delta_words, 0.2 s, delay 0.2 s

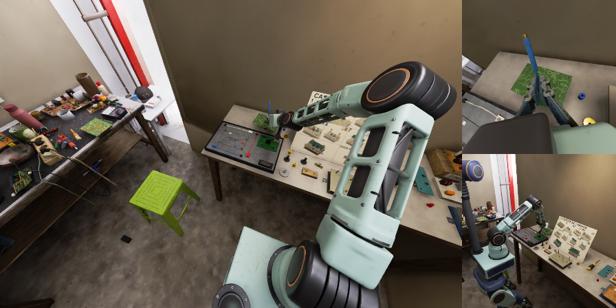R 225 595 698, -11 62 78, 99 1 13, 3. Base. Camera 1463, 0 80 60, 100 0 0

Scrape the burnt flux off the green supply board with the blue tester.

R left 6 away 47 tipnear 1 close 3 B500500500
